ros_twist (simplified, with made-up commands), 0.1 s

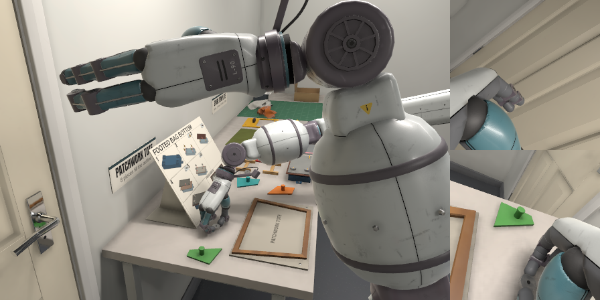R 898 -131 0, 0 0 -100, 46 89 0, 9, tips 24 36 133, 26 76 135, 9 55 82. L 839 366 588, 89 -45 -9, -43 -88 19, 119, tips 21 14 152, 30 -130 154, 6 -130 154. Base. Camera 608 736 636, 26 -89 -36, -96 -28 -1

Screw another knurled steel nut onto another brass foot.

right_twist: {linear: {x: -0.013, y: -0.033, z: 0.080}, angular: {x: 0.00, y: 0.01, z: 0.18}}
right_gripper: {position: 0.000}
right_thumb: {thumb_x: 0.000, thumb_y: 0.000, thumb_z: 0.000}
right_index: {index_x: 0.000, index_y: 0.000, index_z: 0.000}
right_middle: {middle_x: 0.000, middle_y: 0.000, middle_z: 0.000}
left_twist: {linear: {x: 0.000, y: 0.000, z: 0.000}, angular: {x: 0.00, y: 0.00, z: 0.00}}
left_gripper: {position: 0.119}
left_thumb: {thumb_x: 0.000, thumb_y: 0.000, thumb_z: 0.000}
left_index: {index_x: 0.000, index_y: 0.000, index_z: 0.000}
left_middle: {middle_x: 0.000, middle_y: 0.000, middle_z: 0.000}
cmd_vel: {linear: {x: 0.000, y: 0.000}, angular: {z: 0.00}}
